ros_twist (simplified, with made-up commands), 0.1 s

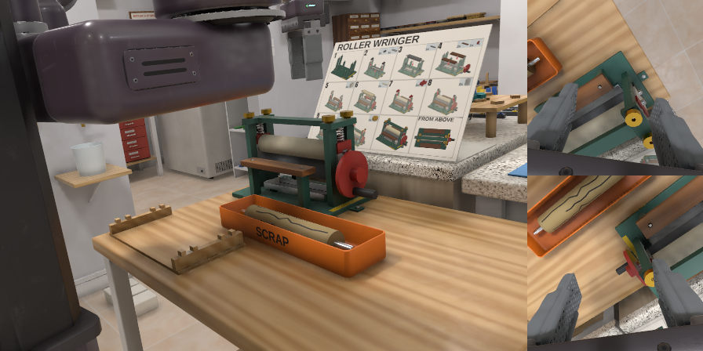R 393 -61 289, 1 0 -100, 59 80 1, 70. L 439 219 284, 1 0 -100, 81 58 0, 70. Base. Camera -287 -520 324, 73 63 -26, 63 -77 -10

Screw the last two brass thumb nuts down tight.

right_twist: {linear: {x: -0.035, y: -0.001, z: 0.006}, angular: {x: -0.02, y: -0.02, z: 0.21}}
right_gripper: {position: 0.070}
left_twist: {linear: {x: -0.026, y: 0.009, z: 0.017}, angular: {x: 0.02, y: 0.01, z: 0.26}}
left_gripper: {position: 0.070}
cmd_vel: {linear: {x: 0.000, y: 0.000}, angular: {z: 0.00}}
